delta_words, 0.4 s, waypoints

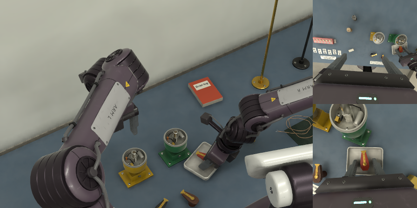R 128 1187 850, -35 91 22, 52 0 85, 46. L -124 941 736, 0 100 0, 86 0 52, 110. Camera 1208, -1 74 67, 100 2 0

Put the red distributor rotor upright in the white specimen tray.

R right 5 up 24 near 4 tipaway 0 open 40 L right 0 tipaway 0
